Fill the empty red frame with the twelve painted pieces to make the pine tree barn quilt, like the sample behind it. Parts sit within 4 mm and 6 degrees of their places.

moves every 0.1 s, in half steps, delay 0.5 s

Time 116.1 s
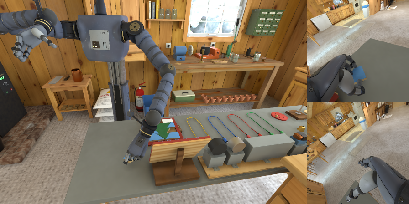C530 R390533396560552439423517438096t515488623i521606624m504606625r487607622l472604602e304516457 L476647369468594514537499593024t517480607i516426608m506456563r490459557l478459551e522571452

L561498590502590501500t500489497e503484488
L562498577502590501500t499490497i501510497e496488481
L563500568502590501500e493490481
L566500556502590501500t500491497i501509497e493492478
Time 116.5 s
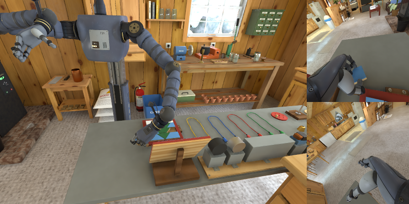C530 R390533396560552439423517438096t515488623i521606624m504606625r487607622l472604602e304516457 L487646394482594530584499554025t517480607i516426608m506455563r490458556l478459551e530570461

L569500545503590499500e492492480
L571500534503590499500e494490484
L572498528502590501500e499488490
L575498521502588501500e506486494
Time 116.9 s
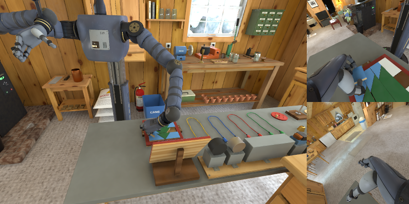C530 R390533396560552439423517439096t515488623i521606624m504606625r487607622l472604602e304515457 L501646413503594535600499493025t517480607i516426608m506455563r490457556l478458551e532567460

L574500515501586498500e512484500
L566508510501576498500e511488505
L551518507502560501500e507494504
L529520503502534501500
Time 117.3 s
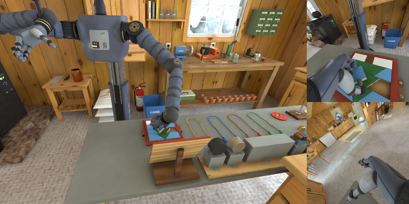C530 R390533396560552439423517439096t515488623i521606624m504606625r487607622l472604602e304516457 L514646421522593528580499440025t517480607i516426608m506455563r490457556l478458551e531565457

L512514500500514500500
L500508500
hold
hold
